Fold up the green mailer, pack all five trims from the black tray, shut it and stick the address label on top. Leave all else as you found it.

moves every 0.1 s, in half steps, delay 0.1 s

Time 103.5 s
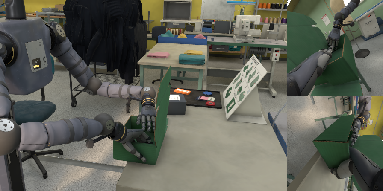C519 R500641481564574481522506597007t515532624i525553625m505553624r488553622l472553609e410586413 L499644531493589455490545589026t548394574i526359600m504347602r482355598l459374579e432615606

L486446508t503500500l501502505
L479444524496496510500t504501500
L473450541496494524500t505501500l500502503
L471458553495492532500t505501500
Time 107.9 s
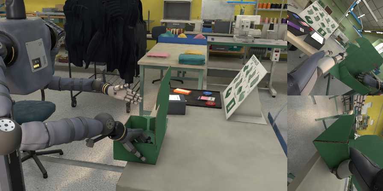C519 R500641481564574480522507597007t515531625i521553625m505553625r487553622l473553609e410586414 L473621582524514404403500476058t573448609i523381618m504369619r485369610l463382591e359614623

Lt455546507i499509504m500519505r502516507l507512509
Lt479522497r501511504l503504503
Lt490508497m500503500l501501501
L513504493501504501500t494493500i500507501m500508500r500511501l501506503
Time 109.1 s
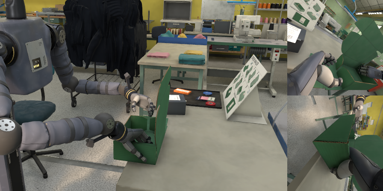C519 R500641481564574480522507597007t514532625i521553625m504553625r487553622l473552609e410586414 L498629562493528404400501507055t515488625i521418626m504417626r488416622l472415609e397619626

L522516428511514500500t500498500i500501500
L508510439507510499500i500502500
L502506453t500496499i500502499m500502499
L500504469t500500499i500501500m500501500
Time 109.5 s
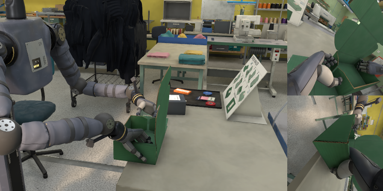C519 R500641481564574480522507597007t514532625i521553625m504553625r487553622l473552609e410586414 L502632547484534407402500517051t515486624i521420626m504420626r488420622l472418609e409619621

Lt500501500
L499500507500496500500
L493498535496490501500
L487496564493484501500e453496532
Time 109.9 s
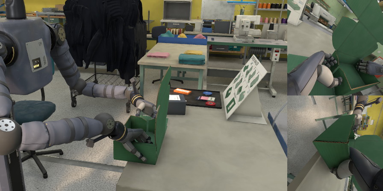C519 R500641481564574481522507597007t514532625i521553625m504553625r487553622l473552609e410586414 L501632546486533407401500515050t515486624i521420626m504421626r488420622l472418609e409620619

L478494583490480501500
L465494587487476501500
L450494583486474500500
L440496576487474498500
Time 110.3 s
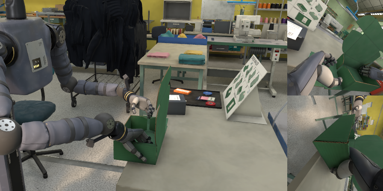C519 R500641482564574481521507597007t514532625i521553625m504553625r487553622l473552609e410586414 L495630564502526403400500498050t515486624i521420626m504421626r488420622l472418609e395619626

L434496573487474498500
L440496567487476498500
L451498556487480498500
L467498538490488498500
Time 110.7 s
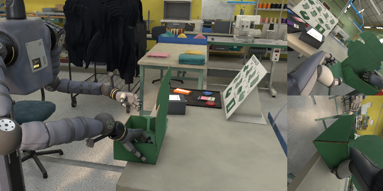C519 R500641481564574481521507597007t514532625i521553625m504554625r487553622l473552609e410586414 L481629582522516404403501477050t515486624i521420626m504421626r488420622l472418609e367617624

L486500517
hold
hold
hold
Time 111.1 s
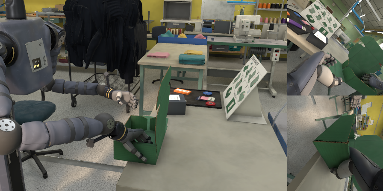C519 R500641482564574481521507597007t514532625i521553625m504554625r487553622l473552609e410586414 L479628584524514404403500476050t515486624i521420626m504421626r488420622l472418609e364617622

L503536503497496500500
L500572506493494499500
L500594500493494499500
L504598493496496499500
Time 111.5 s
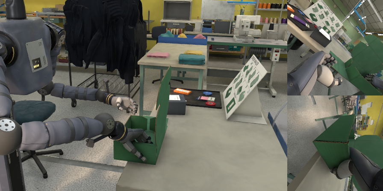C519 R500641482564574481521507597007t514532625i521553625m504554625r487553622l473552609e410586414 L478638585527510404404500473050t515486624i521420626m504421626r488420622l472418609e365620616

L520578483e536520471
L538548476499500501500e544514493
L550514474499502501500e547510502
L550486476499504501500
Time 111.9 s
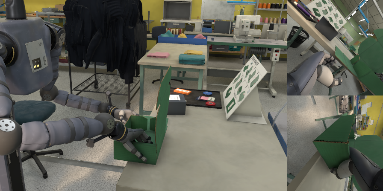C519 R500641482564574481521507597007t514532625i521553625m504554625r487553622l473552609e410586414 L484652581528508404404500472050t515486624i521421626m504421626r488420622l472418609e372625608

L534460486496510499500
Rt500535484i499485493l500499500 L514442494493516496500
L507436493494518491500
L507440487499520484500
